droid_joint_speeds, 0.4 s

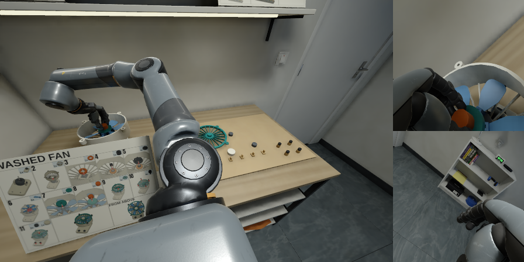R joints -67 102 85 144 84 -67 57, 436 -268 267, -1 0 -100, 100 1 -1, 96, tips 17 -13 122, 29 106 123, 6 107 125, -18 107 121. L joints 86 112 108 68 -76 -77 -83, -249 692 167, 1 -1 -100, -13 -99 1, 24, tips 18 -25 124, 25 -65 124, 6 -65 124, -13 -41 59. Torso joints 587. Base. Head 76 40. Camera 71 82 552, 19 75 -64, 97 -24 0

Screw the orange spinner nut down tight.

[0.00, 0.00, 0.00, -0.01, 0.00, 0.01, 0.00, 0.00, 0.000, 0.000, 0.000, 0.000, 0.000, 0.000, 0.000, 0.000, 0.000, 0.000, 0.000, 0.000, 0.27, 0.64, 0.03, -1.08, -0.37, -0.64, -0.73, 0.76, -0.003, 0.040, 0.009, 0.000, -0.013, 0.003, 0.000, -0.013, 0.003, 0.000, 0.000, 0.001, 0.000, 0.000, 0.000, 0.000, 0.00, 0.00]
